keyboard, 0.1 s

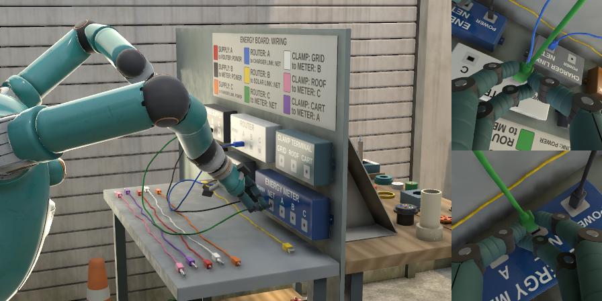R 75 434 1526, 57 68 45, -13 -47 87, 0, tips 0 -10 144, 12 15 147, -12 -5 143. L -91 265 1654, 62 74 24, -60 26 76, 0, tips 0 9 145, 12 -15 147, -12 3 142. Base. Camera 510, 0 19 98, 100 1 0

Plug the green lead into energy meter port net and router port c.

R> d2
